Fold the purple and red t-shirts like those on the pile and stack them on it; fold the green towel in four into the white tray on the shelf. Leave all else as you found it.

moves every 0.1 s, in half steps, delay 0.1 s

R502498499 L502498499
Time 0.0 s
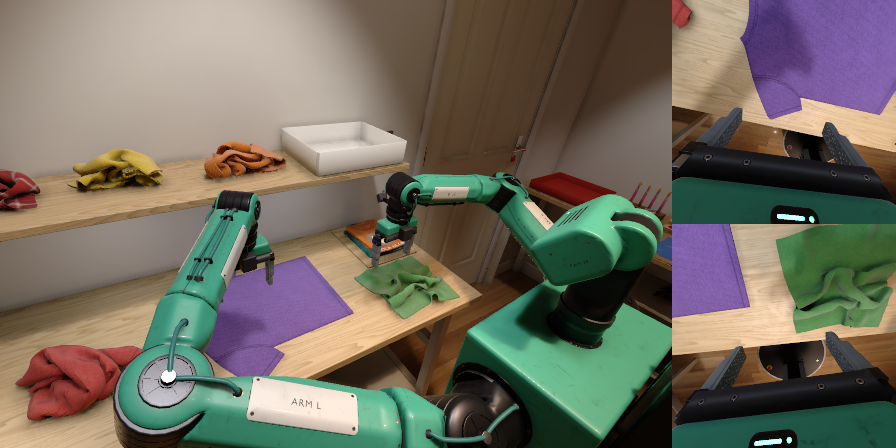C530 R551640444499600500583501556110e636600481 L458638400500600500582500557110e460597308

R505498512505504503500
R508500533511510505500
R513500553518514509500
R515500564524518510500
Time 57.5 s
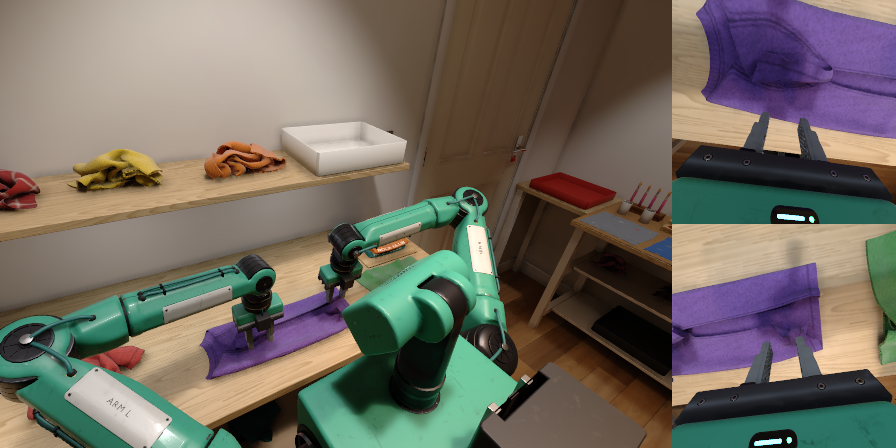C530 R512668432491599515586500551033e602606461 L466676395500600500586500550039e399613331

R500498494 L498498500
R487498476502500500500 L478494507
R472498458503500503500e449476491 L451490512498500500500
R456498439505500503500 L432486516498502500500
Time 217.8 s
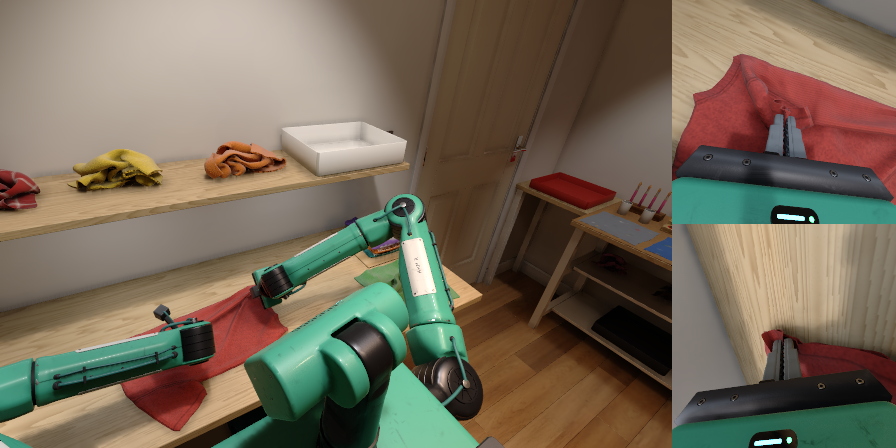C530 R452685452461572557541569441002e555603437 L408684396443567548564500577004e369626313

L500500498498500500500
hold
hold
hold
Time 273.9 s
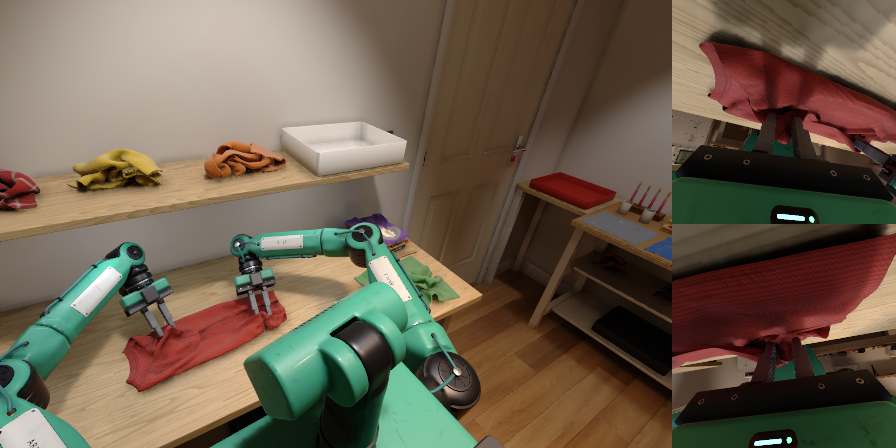C530 R463683423535562430589500545022e532628440 L404679402553574459561500579022e376641331

R491478520512504509500 L486480515509502506500
R493472521518508517500 L482476512516502508500e501474496
R500476516520510519500 L485480502525502508503
R504478509521512522500e548464504 L485482492531502508500
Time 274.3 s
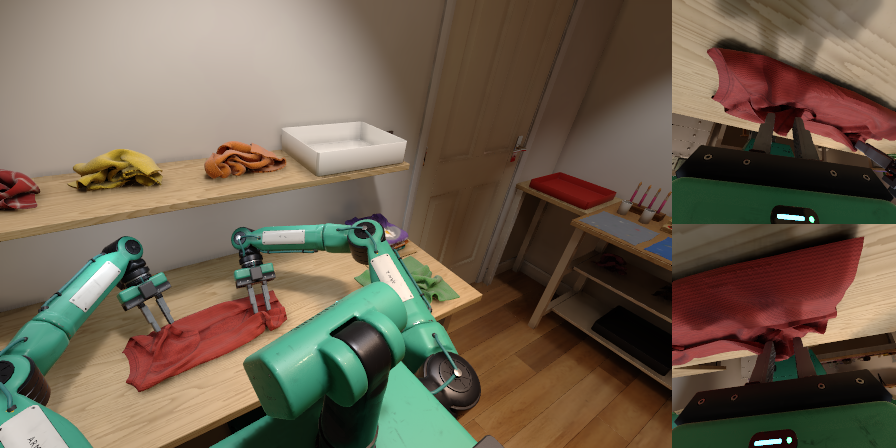C530 R461679427529569433591502542025e535624440 L401676404550579464562497578025e376637331

R503484505521514524504e555466504 L485488486533500508500
R505488503521514524500 L484490481533500508500
R507490504521514524503 L485492478533500506500
R510488502521514524500 L485492478533500506500
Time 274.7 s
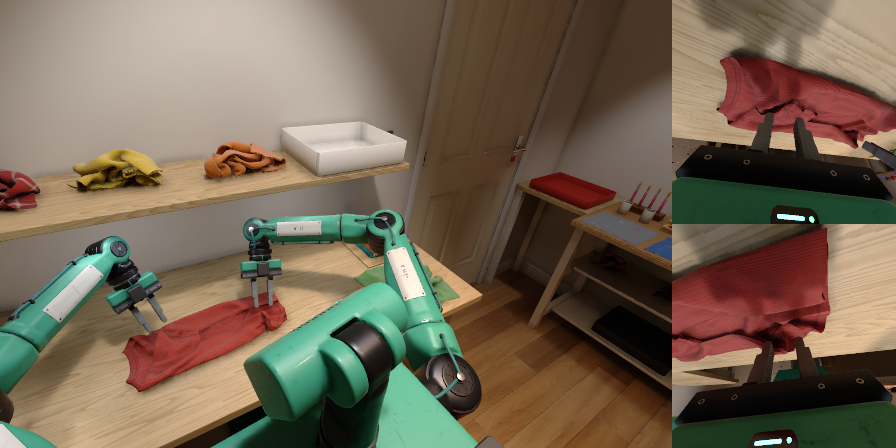C530 R462676428511581443593512534029e546617441 L398674402544588482563483576028e370635319

R510488502521514524500 L485494478531502508503
R514488503524510519500 L486492476528508511500
R517490504528508513503 L484494473523514516500
R518490503531506510500e535462486 L483494471522516518500
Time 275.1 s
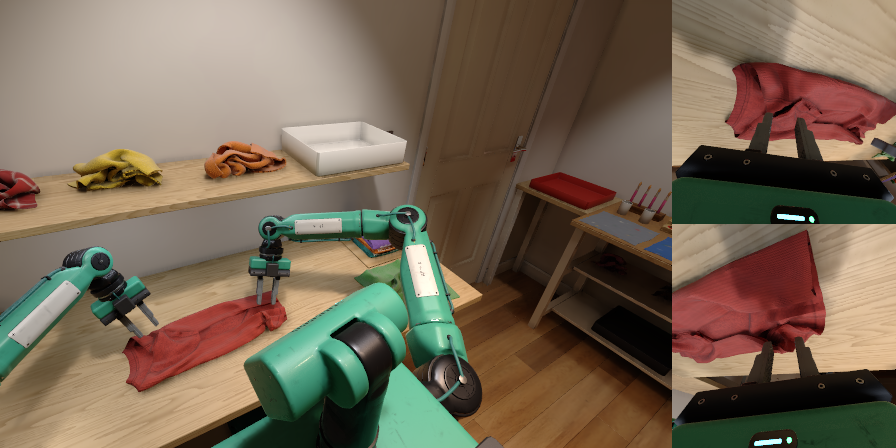C530 R464674429492590457593522528030e560612441 L394673397539592502567471569031e365636305

R520490501531506508500 L485494471520518519503
R520490501528506505500 L484496473518516517500
R518492501523504506500 L489496477515514514500
R512494501514502503500 L493498486510508509500
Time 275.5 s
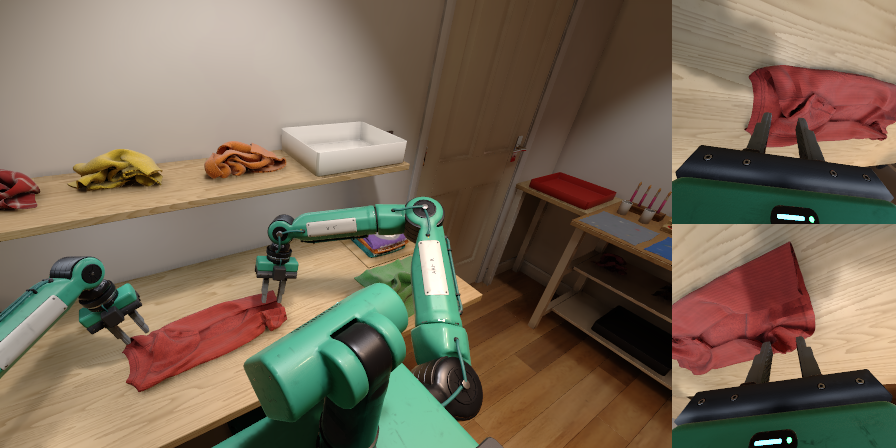C530 R467672430485596477594521529033e567604438 L391672391527596512578471555034e362636295

R506496500
hold
R502500499500500500500
R503500497500502500503
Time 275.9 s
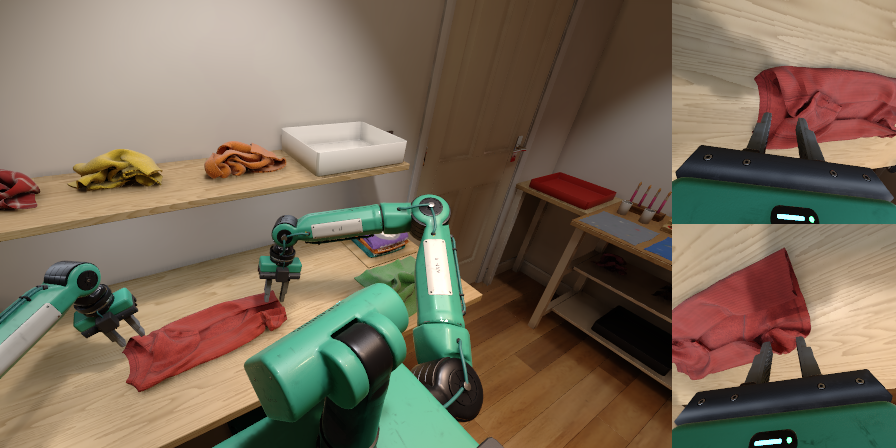C530 R469672430484597483593521529033e570603437 L390672390523596515581472551034e362636292

R501498494502510499500
R502498490503520495500
R502498486506530493500 L500498498
R502498486506536493504e486466484
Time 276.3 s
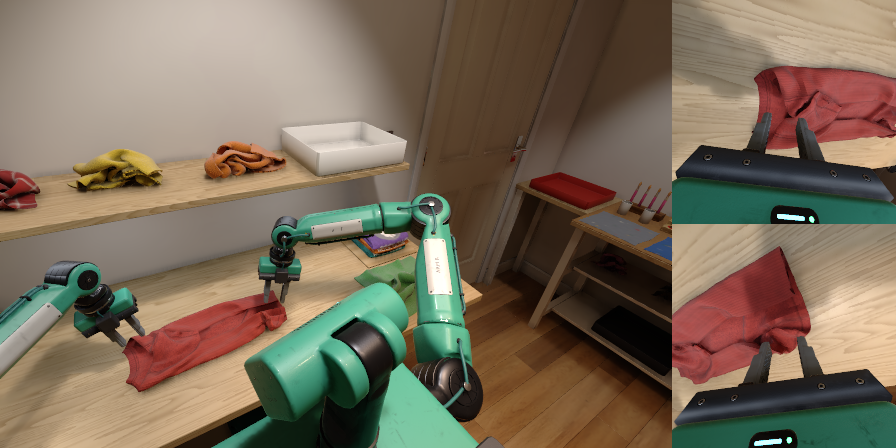C530 R469672429484598486596519522036e569601436 L390672390523596515581472551034e362636292

R504498484506538493500
R504496484506540493500
R505498487506540491500
R505498489506538491503
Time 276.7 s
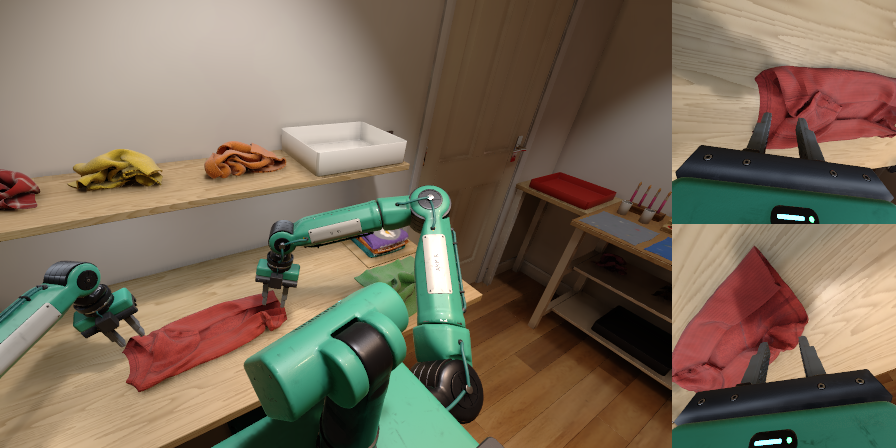C530 R469672426486599494599513496040e567594433 L390672390523596515581472551034e362636292

R505498489506538493500
R503498488506538493500e474468479
R503498488504538493500e472470479
R505500489501540494500e476476481
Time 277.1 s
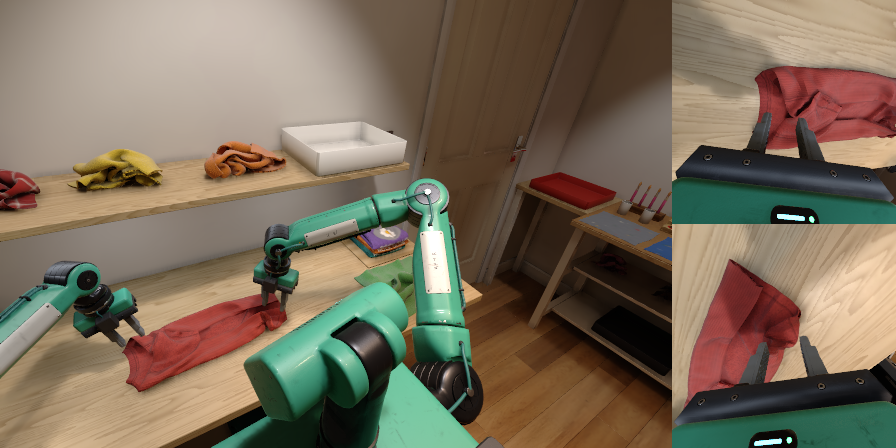C530 R469672424491600501595509469043e563587429 L390672390523596515581472551034e362636292

R504502491499540496500e482490491
R504504491497538495503e488510505
R504506491497538495500e487514509
R504508493497540497500
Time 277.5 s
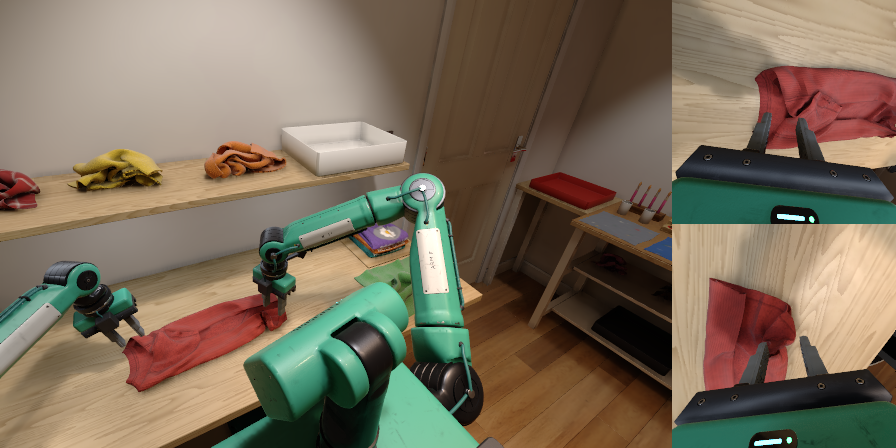C530 R470672422496600502582504443046e559585426 L389672390523596515581472551034e362636292

R504510491499540498500
R504514493499538496500e485506502
R501526494499528498500e487524517 L502498499
R503540497498516500500e488532522
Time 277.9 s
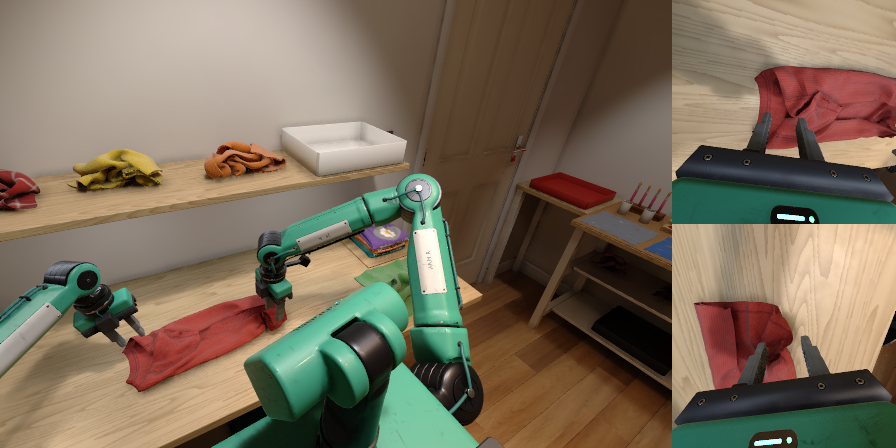C530 R470675420499600501563501422046e557585426 L390672390523596515581472551034e362636292

R505544497498508500500
R503540497
R503526497
R502510499
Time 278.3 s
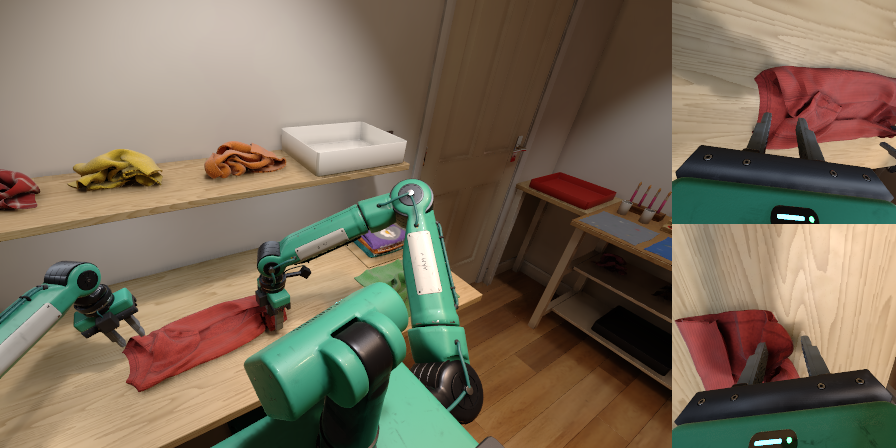C530 R470684420500600500556500417046e555590430 L390672390523596515581472551034e362636292

hold
hold
hold
R502498500500500500489
hold
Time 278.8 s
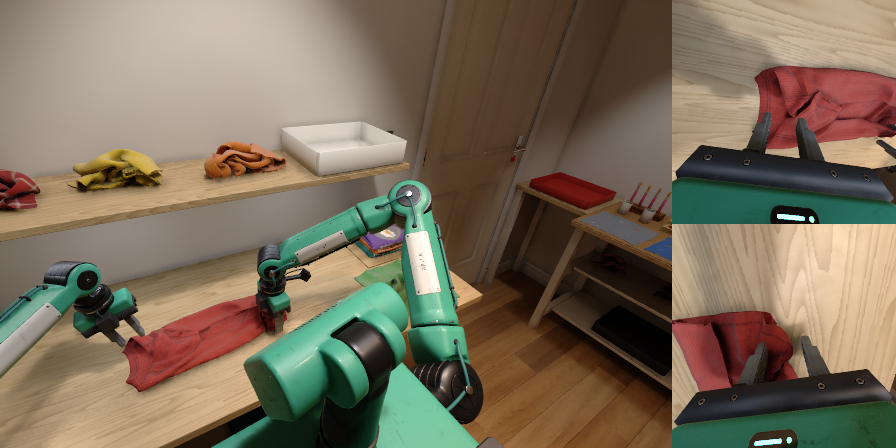C530 R470685420500600500556500417046e554590430 L390672390524596515581472551034e362636292

hold
hold
R502498499500500500490
hold
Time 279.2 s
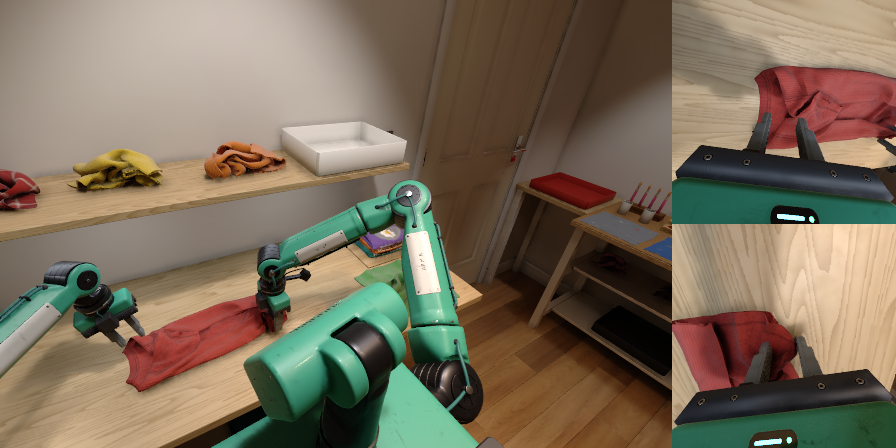C530 R470685420500600500556500417035e554590430 L390672390524596515581472551034e362636292

R502498499500500500497
hold
hold
hold
R500500498502500500490
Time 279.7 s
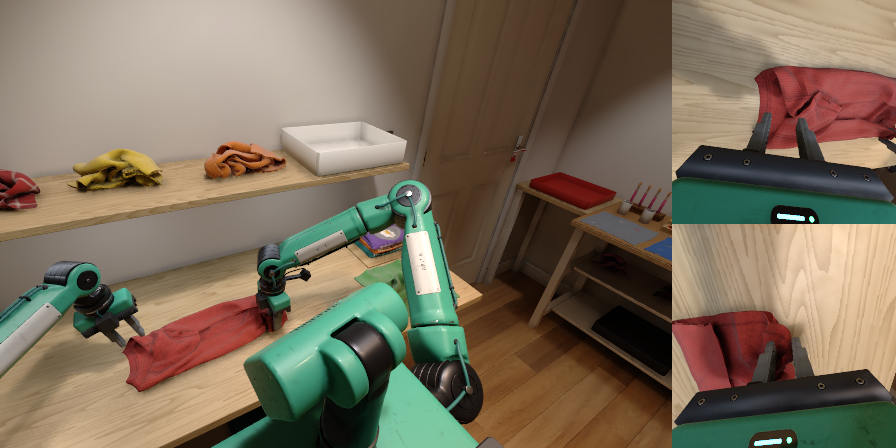C530 R471685420500600500556500417022e554590430 L390672390524596515581472551034e362636292

hold
hold
R502498500
R502498500500500502494
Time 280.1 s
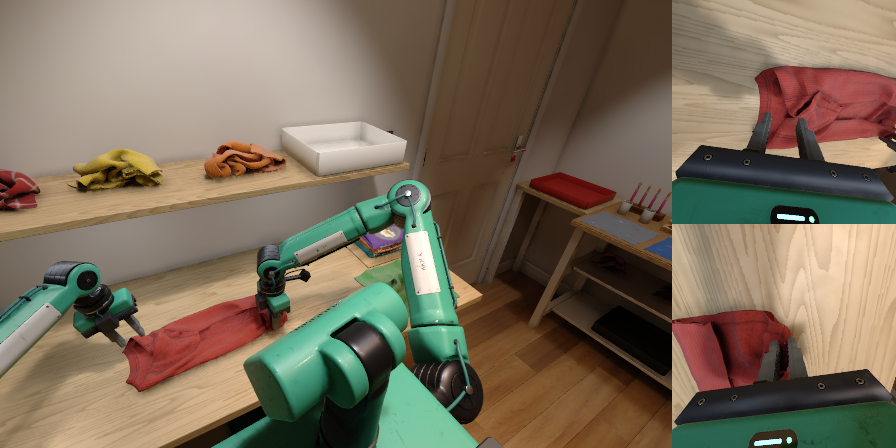C530 R470685420500600501556500417012e554590430 L390672390524596515581472551034e362636292

R502498500500500502494
hold
R502498499
hold
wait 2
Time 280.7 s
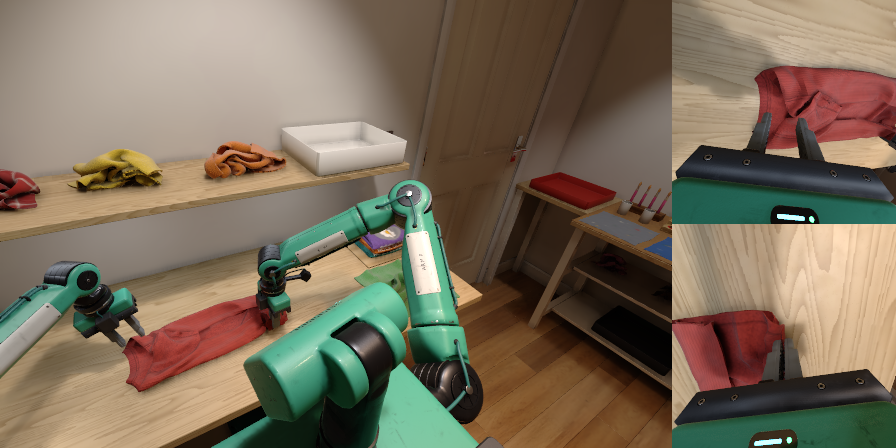C530 R470685420500600500556500417003e555590430 L390672390524596515581472551034e362636292

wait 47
R506492500503494503500
R509484498507486506500
R513482497510480509500
R515486498512478509500
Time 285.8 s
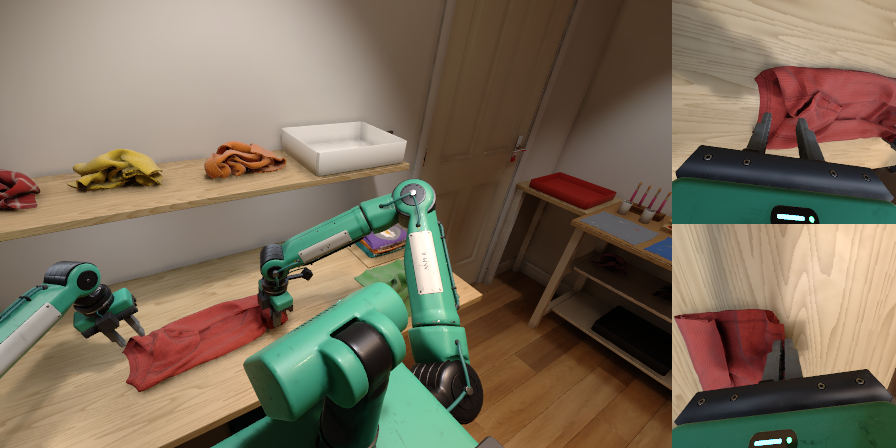C530 R471683420497600504561505421003e557589430 L390672390524596515581472551034e362636292

R515490498512476511500
R516494496509476513500
R516498494509476515500e537502501
R516500494507476512500
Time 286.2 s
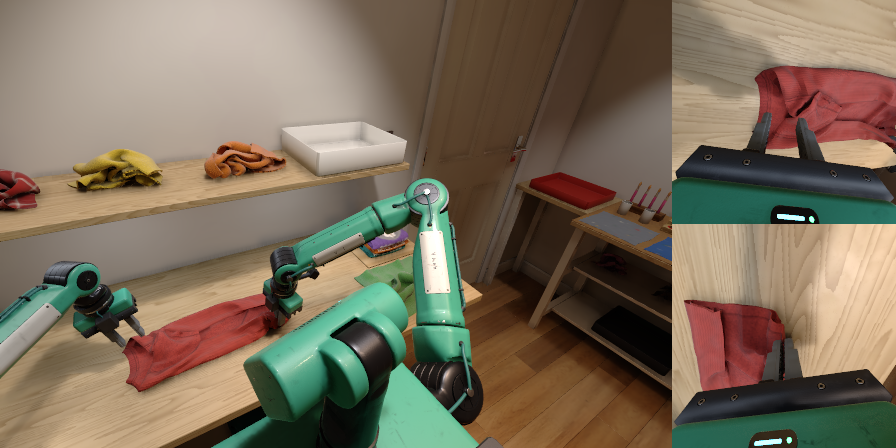C530 R474682419487599510573516434003e564588429 L390672390524596515581472551034e362636292

R517498492507474512500e542522513
R517498492507474512500e550538521
R518498492507476514500e549536517
R518500492507476512500
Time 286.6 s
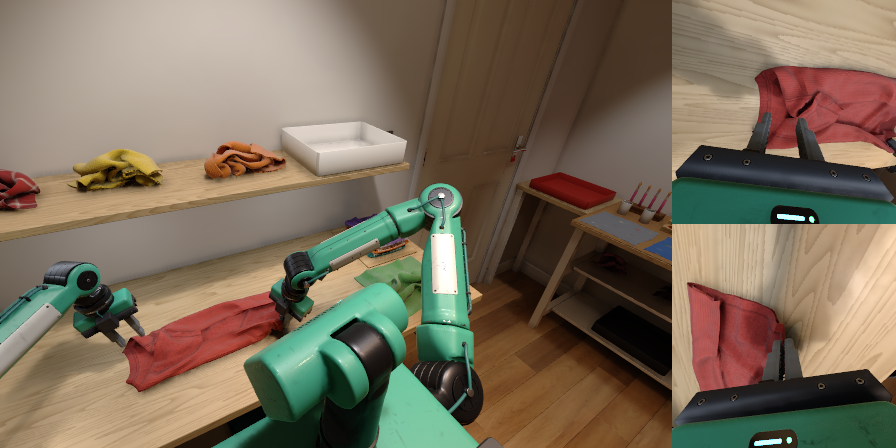C530 R477681418476596512582527449003e573592431 L390672390524596515581472551034e362636292

R518498492509476513500
R518500492509476513500
R517500492507478512500
R514500493504482509500
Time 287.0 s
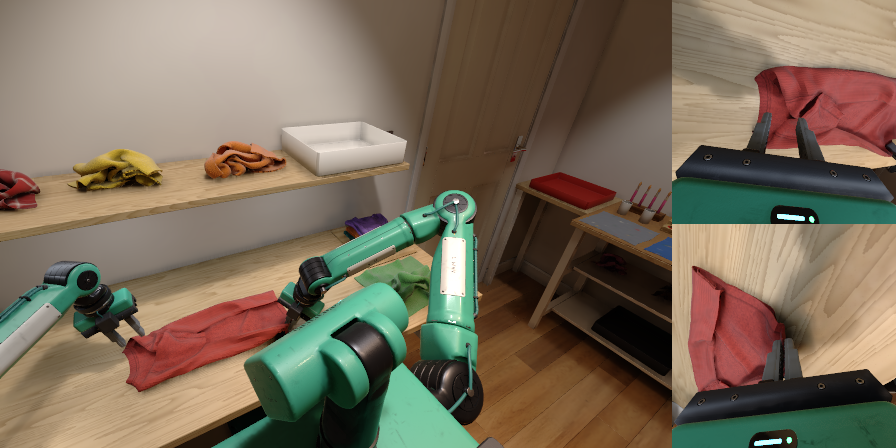C530 R481682416465593513586537466003e583596432 L390672390524596515581472551034e362636292

R509500496503490505500
R505498497501496502500
hold
hold
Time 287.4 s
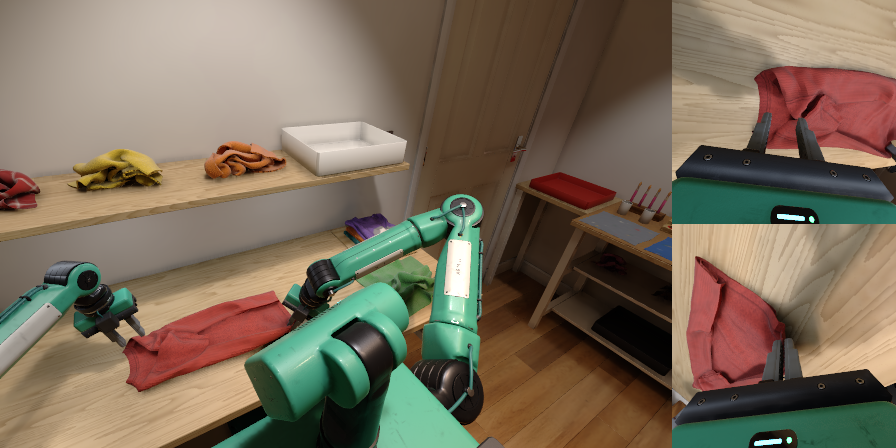C530 R483682416461591512587541472003e588599432 L390672390523596515581472551034e362636292

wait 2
R499494498498506493500
R499490498494512484500
R496486499491518477500
R494484499490520475500
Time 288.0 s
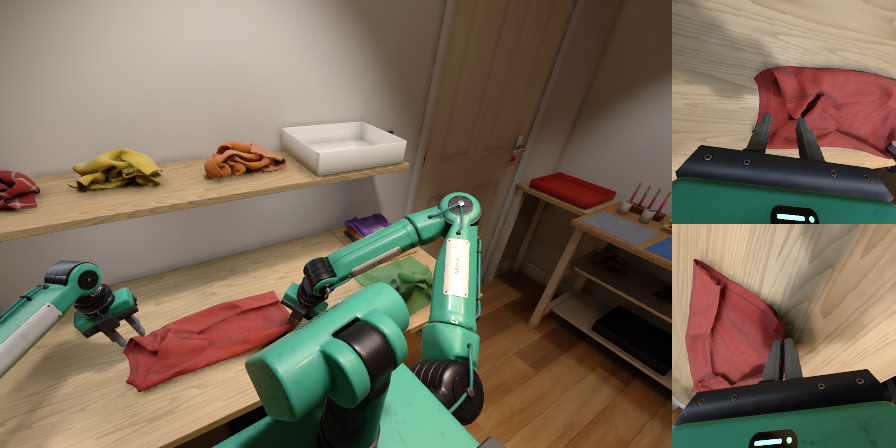C530 R482681416467594512588535468003e585597432 L390672390523596515581472551034e362636292

R494486500488522474500e442472493
R495490503488522474500
R493492504486522474500
R490494506484520475500
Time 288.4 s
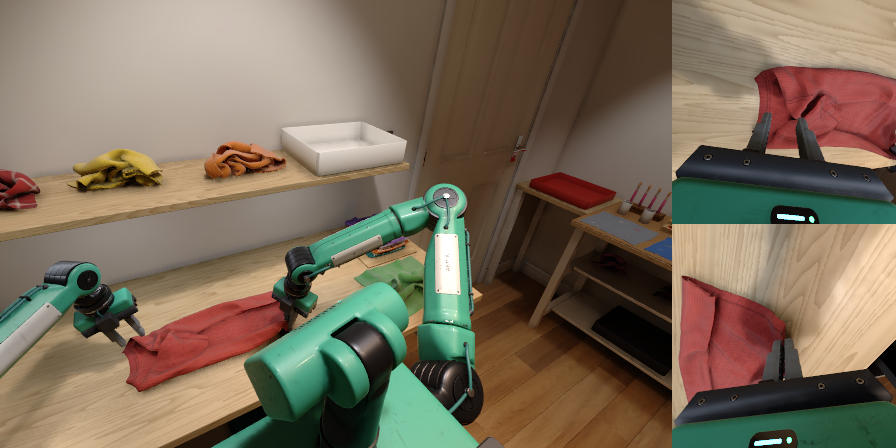C530 R481678416486599507586516452003e574591431 L390672390523596515581472551034e362636292

R487496509482520475500
R488496514484522475500
R486496515483522477500
R485496517483520477500
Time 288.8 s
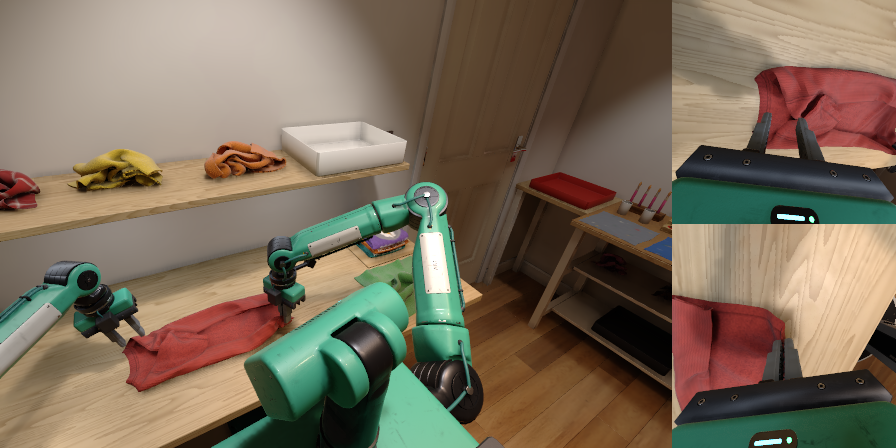C530 R478678418507600494577491437003e561593432 L390672390523596515581472551034e362636292

R487498517479518478500
R487500519479518478500e450524508
R486504521479518478500e449526508
R485506519476518480500
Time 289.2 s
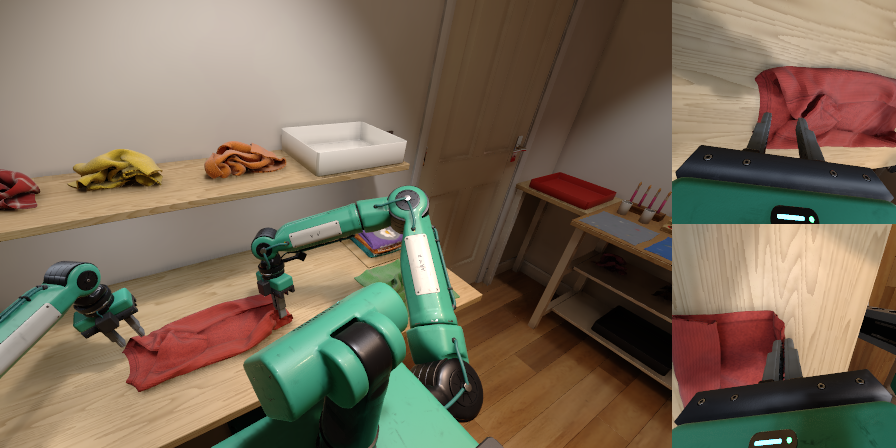C530 R475677422519596479567471431003e553596433 L390672390523596515581472551034e362636292

R484508521476518480500
R486510521476516480500
R487510519474512479500
R487512517472510480500
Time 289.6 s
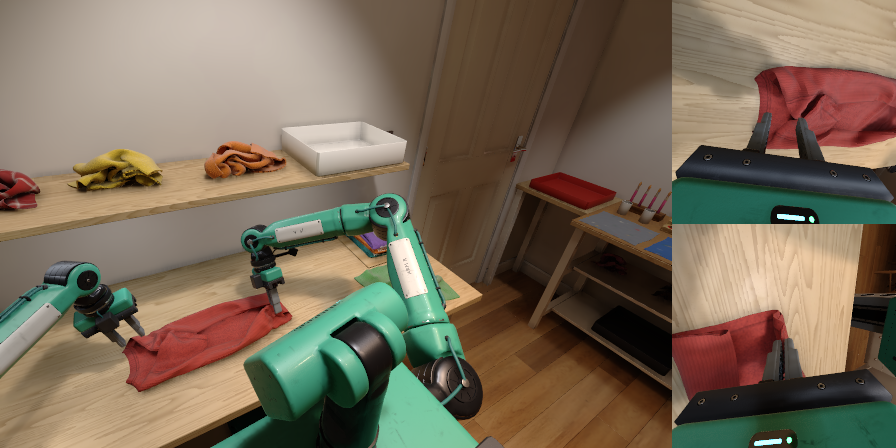C530 R471679426530587460552450430003e544604436 L390672390523596515581472551034e362636292

R488512515475510483500
R490512514481508487500
R496506507490504491500
hold
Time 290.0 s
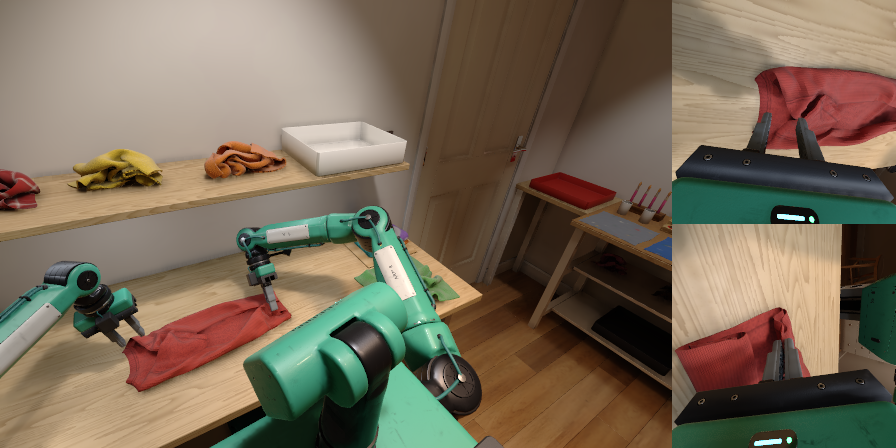C530 R468682430536574443540432438003e535614437 L389672390523596515581472551034e362636292

R504498499500500500500
hold
hold
hold
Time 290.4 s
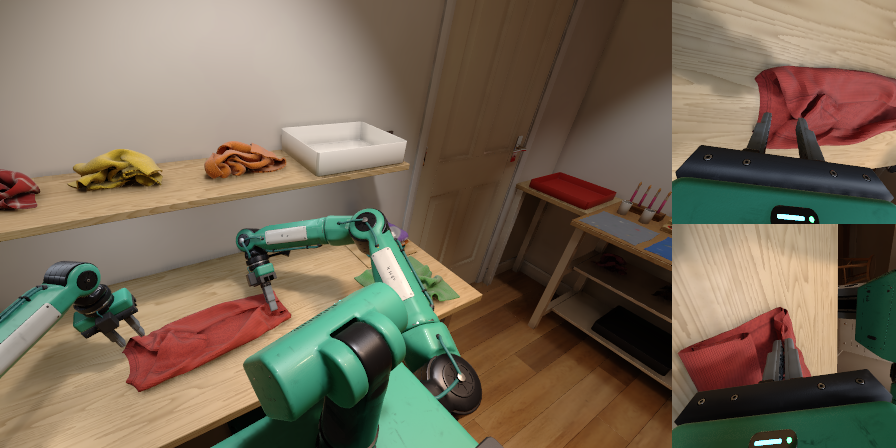C530 R468682430537572442538431439003e534615438 L390672390523596515581472551034e362636291

L513498507498502501500
L525498517495502505504
L533500525492504506500e510486548
L536502528492504506506e513484553
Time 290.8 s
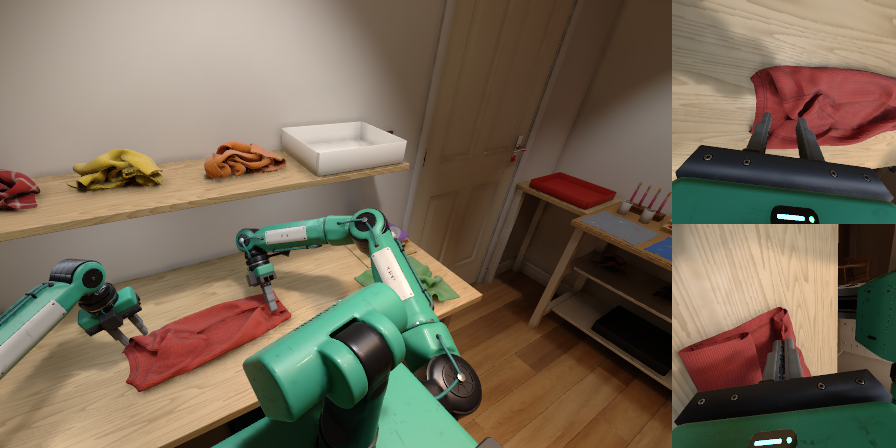C530 R468682430537572442538431439003e534615438 L392672391522597513582474551036e362635295

Re492500498 L538502528492504506500
L539504526490506506500
L537506526489506510500
L535510525488504514500
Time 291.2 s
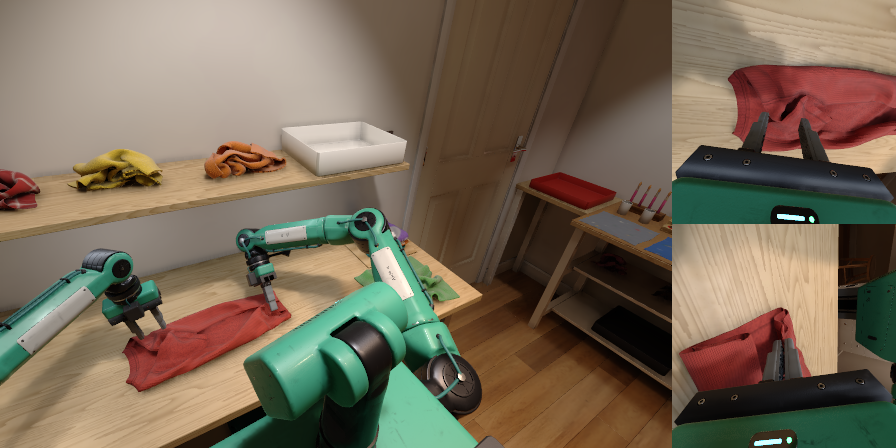C530 R468682430537572442538431439003e534614437 L399673397519598506585481550042e365632305

L533516525487504517500
L529522522487504517500
L521530516492502515500
L511538507495502511500
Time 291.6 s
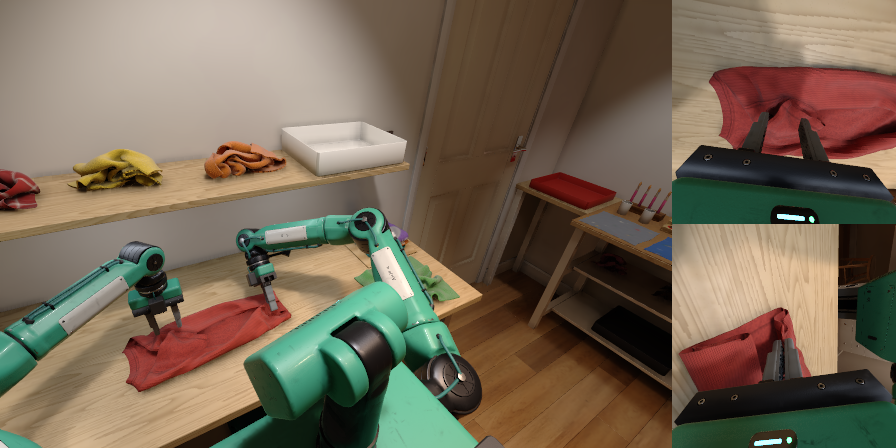C530 R468682430537572442538431439003e534614437 L406676403508600496588495548042e370630318

L504538499
L502534499
L500520498
hold
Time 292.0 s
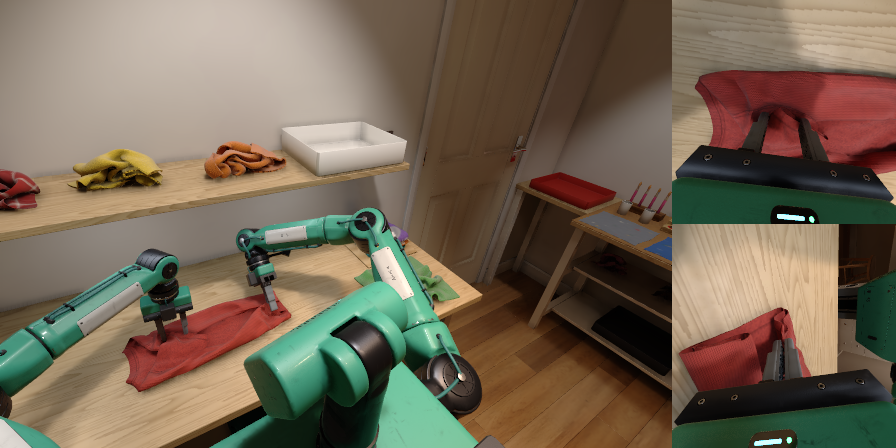C530 R468682430537572442538431439003e534614437 L407684404503600494588500547042e371633321

hold
hold
hold
L502498499500500500490
hold
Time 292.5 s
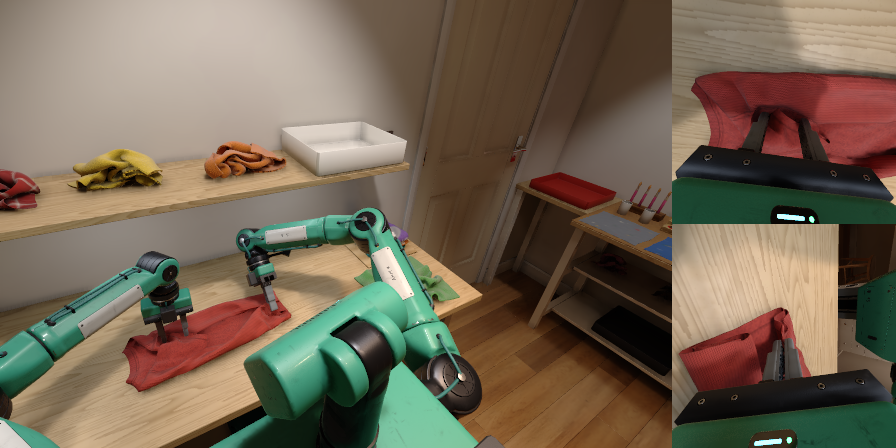C530 R468682430537572442538431439003e534614437 L407685404503600494588500547040e371633321

hold
hold
L500498500500500500490
hold
hold
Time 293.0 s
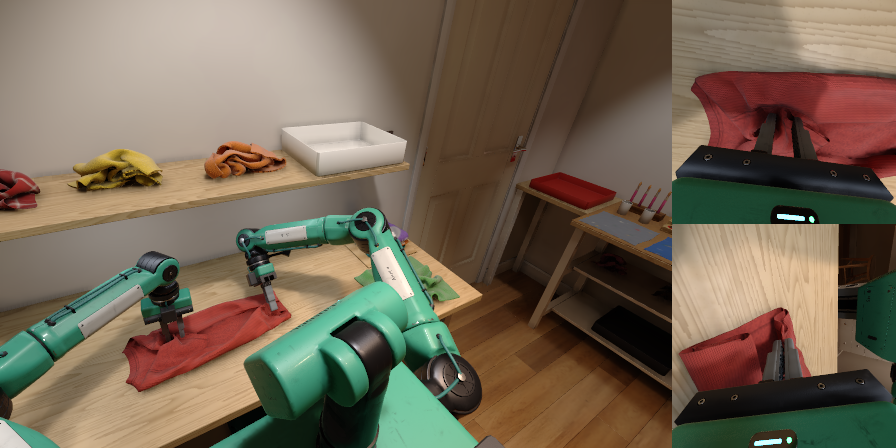C530 R468682430537572442538431439003e534614437 L407685404503600494588500547022e371633321

L502498499500500500490
hold
L502498499500500500494
L502498499500500500494
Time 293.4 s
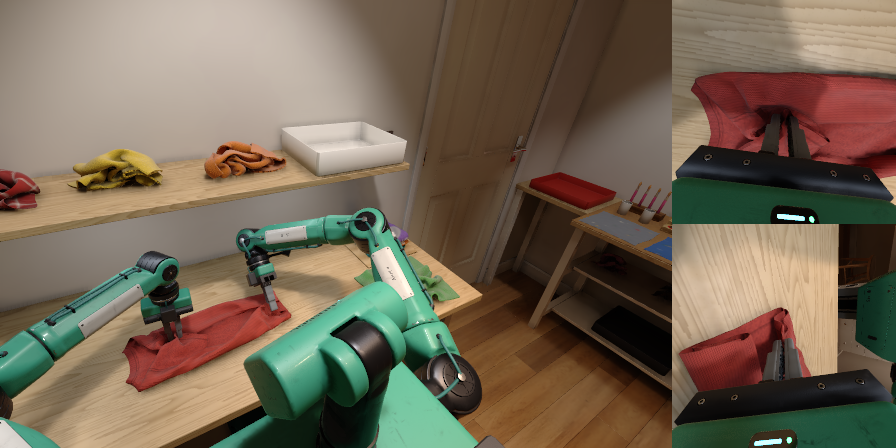C530 R468682430537572442538431439003e534614437 L407685404503600494588500547012e371633321

hold
L500498498
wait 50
L500492498500498500500
L500484498498496500500
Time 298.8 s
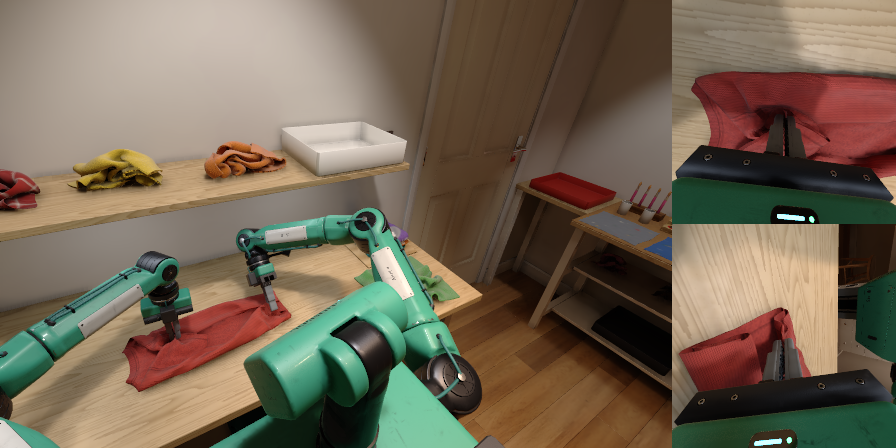C530 R468682430537572442538431439003e534614437 L407685404503600494588500547003e371633321

R502496499 L499478498496494499500e505486505
R504496499 L498476500497492497500
R506496500 L492482500495488497500
R506498500498500500500 L489492501493484496500
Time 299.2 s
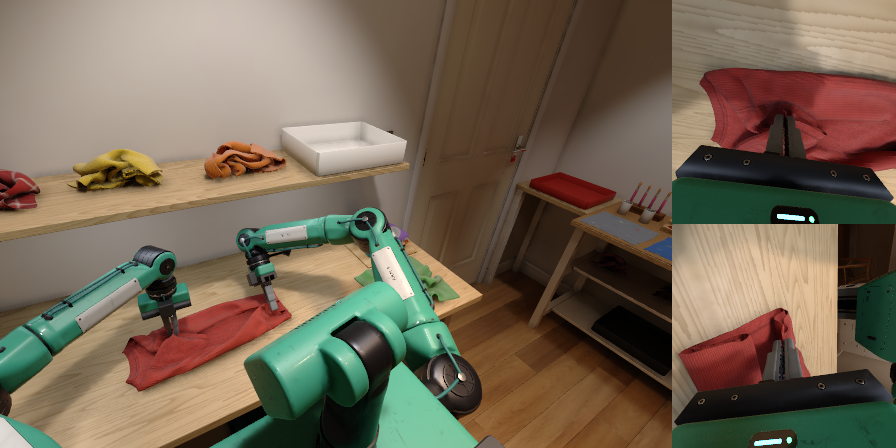C530 R469682430537572442538431439003e534614437 L406681404505600492585500552003e372631321

R506500500 L484498504491480494500
R507500498498500500500 L483498504491480494500
R507500498 L480498505493482496500
R507500498 L482498506495484497500
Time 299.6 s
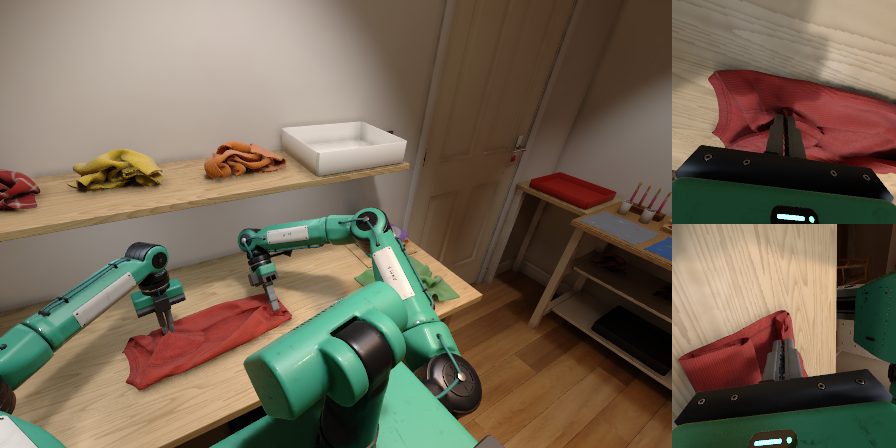C530 R470682430537571441538430440003e535615438 L402681405511599487578500563003e372631322

R507500498 L484498504497486497500
R505500497499500498500 L486498505497490497500
L491498502
R502498499500500500500 L498498500500498500500
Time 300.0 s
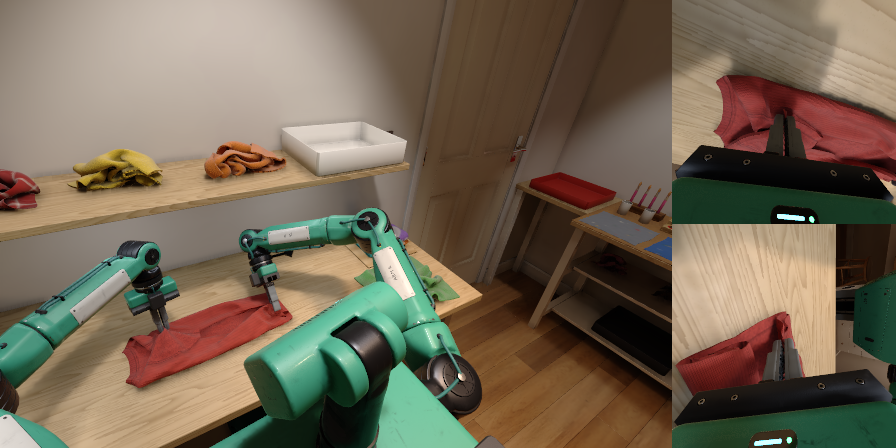C530 R471683430538570440537429440003e535615438 L399681406515598485572500570003e372632323

R502498499
hold
hold
hold
R502498499500500500512 L502500500500500500517
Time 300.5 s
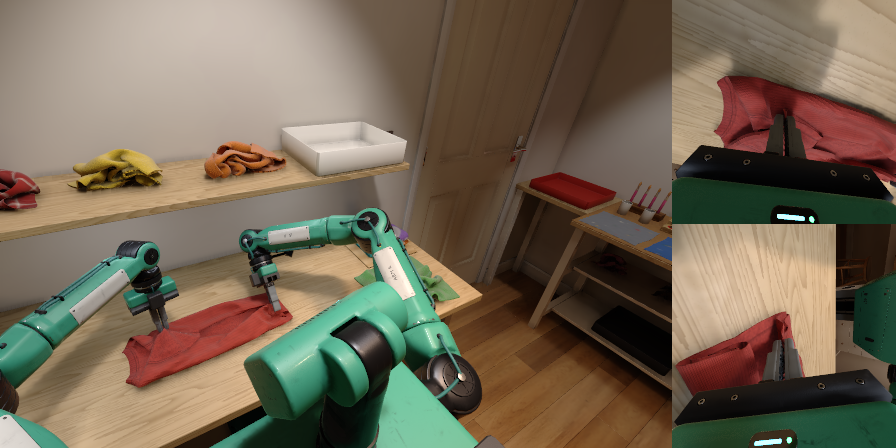C530 R471682430538571440538429440003e536615438 L399681406515598485571500570003e372632323

R500496502500500500514 L500498500500500500521
R493486513503500503500 L498486501507502498500
R484474521509498506500 L494474500514504495500
R487470517514490512500 L489474495516506496500
